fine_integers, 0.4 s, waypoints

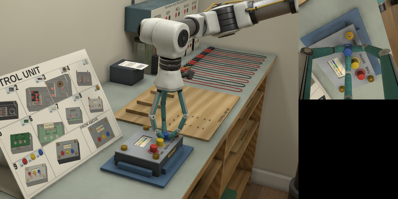R 427 165 72, 0 0 -100, -55 83 0, 15, tips 0 -16 199, 12 7 199, -11 6 199. Base. Camera 45 1179 616, 37 -85 -37, -91 -41 5
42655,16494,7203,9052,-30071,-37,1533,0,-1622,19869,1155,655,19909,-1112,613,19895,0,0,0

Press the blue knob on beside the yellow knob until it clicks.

42657,16504,7213,9049,-30079,-34,2245,0,-1987,19879,1360,786,19930,-1471,792,19919,8,-16,0
